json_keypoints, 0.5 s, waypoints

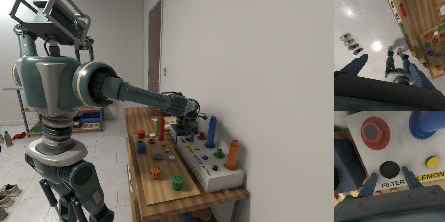R 476 -483 97, 0 0 -100, -73 -68 0, 66. L 353 221 504, 0 0 -100, 0 -100 0, 110. Base. Camera -439 -755 583, 86 40 -32, 44 -90 5
{"right": {"points": [476.2, -482.6, 216.6, 507.8, -453.5, 96.6, 444.6, -511.8, 96.6]}, "left": {"points": [353.4, 220.7, 623.7, 353.4, 155.6, 503.8, 353.4, 285.6, 503.7]}, "base": [0.0, 0.0, 0.000]}

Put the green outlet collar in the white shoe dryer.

{"right": {"points": [418.3, -302.8, 246.9, 453.6, -276.8, 127.2, 390.5, -335.1, 126.7]}, "left": {"points": [352.9, 220.8, 623.8, 353.0, 155.7, 503.8, 353.0, 285.7, 503.7]}}
